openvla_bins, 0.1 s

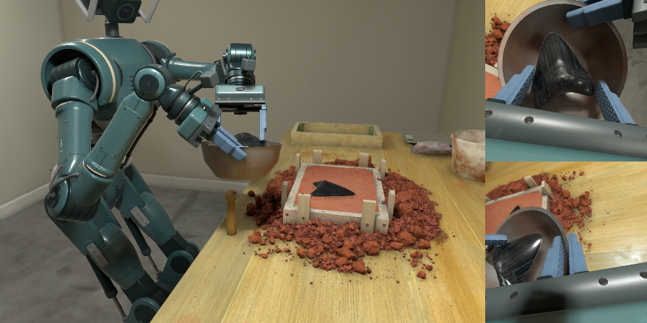R -6 -17 757, 76 62 20, -12 44 -89, 9. L -6 -53 858, 0 94 -34, -100 0 2, 86. Camera 1240, 0 -95 -30

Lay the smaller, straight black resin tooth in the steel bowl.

128 128 128 128 128 128 1 128 129 128 128 128 128 165
